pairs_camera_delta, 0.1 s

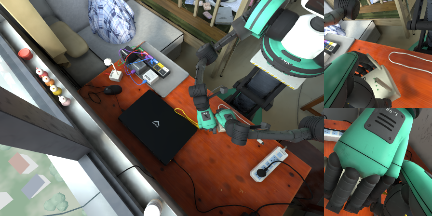R 246 89 799, 35 38 86, 13 89 -45, 4, tips 17 34 107, 18 59 109, 6 46 62, -11 43 56, -22 42 51. L 309 70 785, 17 39 90, 12 90 -42, 63, tips 16 -8 124, 22 -86 125, 4 -86 125, -12 -86 122, -27 -86 110. Base. Camera 878, -3 -41 -91

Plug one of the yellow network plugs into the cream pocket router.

R: position x=+5 y=+0 z=+0 rotation rx=+0.0 ry=+0.0 rz=-0.1 grip=-4 thumb thumb_x=+5 thumb_y=+29 thumb_z=-22 index index_x=+8 index_y=-29 index_z=-26 middle middle_x=+0 middle_y=+0 middle_z=+0 ring ring_x=+1 ring_y=-1 ring_z=+0 little little_x=+1 little_y=+0 little_z=+0 | L: position x=-2 y=-1 z=-1 rotation rx=+0.0 ry=-0.3 rz=+0.1 grip=-15 thumb thumb_x=+0 thumb_y=-58 thumb_z=-23 index index_x=-1 index_y=+37 index_z=-8 middle middle_x=+0 middle_y=+19 middle_z=-4 ring ring_x=+1 ring_y=+9 ring_z=+0 little little_x=+0 little_y=+0 little_z=+0 | base forward=+0 left=+0 turn_left=+0.0
